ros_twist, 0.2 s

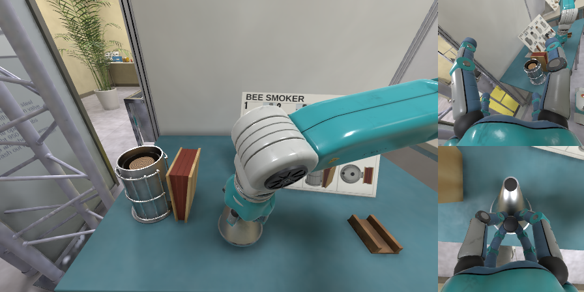R 373 -82 97, 35 -2 -94, -69 -68 -24, 15, tips 0 -16 122, 15 0 122, 0 13 121, -13 0 122. L 339 426 422, 56 -82 -14, -78 -57 26, 126, tips 0 73 123, 73 0 123, 0 -73 123, -73 0 123. Base. Head -6 32. Camera 165 -10 389, 84 -9 -53, -11 -99 0

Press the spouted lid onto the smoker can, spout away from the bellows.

right_twist: {linear: {x: 0.012, y: 0.032, z: 0.203}, angular: {x: 0.01, y: 0.04, z: 0.20}}
right_gripper: {position: 0.001}
right_thumb: {thumb_x: 0.000, thumb_y: 0.006, thumb_z: -0.005}
right_index: {index_x: -0.006, index_y: 0.000, index_z: -0.010}
right_middle: {middle_x: 0.000, middle_y: -0.007, middle_z: -0.007}
right_ring: {ring_x: 0.006, ring_y: 0.000, ring_z: -0.006}
left_twist: {linear: {x: 0.000, y: 0.000, z: 0.000}, angular: {x: 0.00, y: 0.00, z: 0.00}}
left_gripper: {position: 0.126}
left_thumb: {thumb_x: 0.000, thumb_y: 0.000, thumb_z: 0.000}
left_index: {index_x: 0.000, index_y: 0.000, index_z: 0.000}
left_middle: {middle_x: 0.000, middle_y: 0.000, middle_z: 0.000}
left_ring: {ring_x: 0.000, ring_y: 0.000, ring_z: 0.000}
cmd_vel: {linear: {x: 0.000, y: 0.000}, angular: {z: 0.00}}
head: {pan: 0.00, tilt: 0.00}
